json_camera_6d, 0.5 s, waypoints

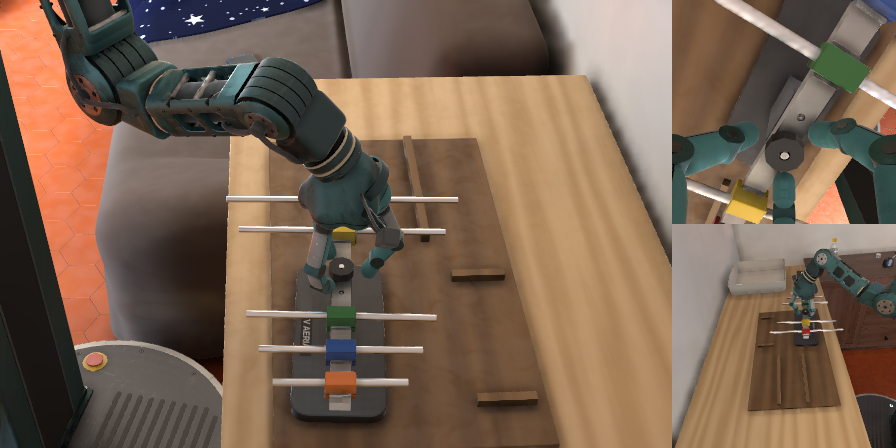R 6 48 1115, -3 74 68, -100 -4 0, 44, tips 0 -30 152, 26 15 152, -26 15 152. Camera 916, 2 -73 -68
{"arm": {"position": [0.006, 0.048, 1.115], "rotation": [-0.026, 0.675, -0.737, -0.999, -0.038, 0.000], "gripper": 0.044, "thumb": [0.000, -0.030, 0.152], "index": [0.026, 0.015, 0.152], "middle": [-0.026, 0.015, 0.152]}}

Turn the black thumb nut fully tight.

{"arm": {"position": [0.007, 0.049, 1.114], "rotation": [0.191, 0.667, -0.720, -0.981, 0.110, -0.159], "gripper": 0.042, "thumb": [0.000, -0.028, 0.152], "index": [0.025, 0.014, 0.152], "middle": [-0.025, 0.014, 0.152]}}
